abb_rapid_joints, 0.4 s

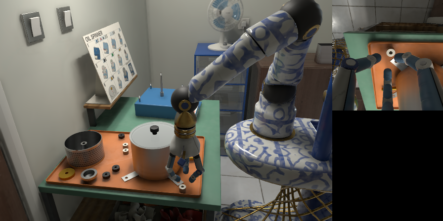R joints -89 38 -57 117 43 49 35, 355 277 64, 0 0 -100, 88 -48 0, 30, tips 0 -23 147, 20 12 147, -20 12 146. Torso joints 452. Base. Camera 280 899 594, 18 -88 -44, -98 -18 -4
MoveAbsJ [-88.7,37.9,-57.4,116.6,42.8,49.3,35.3], vmax, fine, tool0;
g_MoveTo 30.4;
Set_thumb [0.0,-22.9,146.5];
Set_index [20.2,11.8,146.6];
Set_middle [-20.0,11.7,146.3];
Set_torso [451.5];
Set_base [0.0,0.0,0.0];

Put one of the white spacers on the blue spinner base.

MoveAbsJ [-86.5,39.5,-55.7,115.4,43.9,49.0,34.3], vmax, fine, tool0;
g_MoveTo 30.5;
Set_thumb [0.0,-22.8,146.0];
Set_index [20.2,11.7,146.7];
Set_middle [-19.8,11.4,146.3];
Set_base [0.0,0.1,0.0];
